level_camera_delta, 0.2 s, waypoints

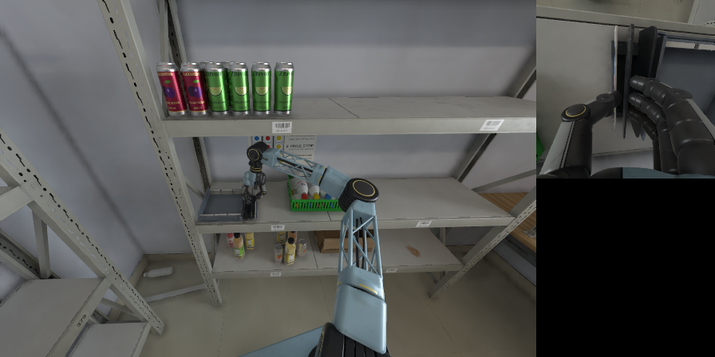R -86 650 775, -14 99 -2, -99 -14 -4, 10, tips 0 -19 176, 30 15 178, 0 15 177, -30 14 177. Base. Head -15 34. Camera 1651, 0 56 83, 100 0 0

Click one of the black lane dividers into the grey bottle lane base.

R498504500500500499494t500505500i500496501m500497501r500497501 B500500500
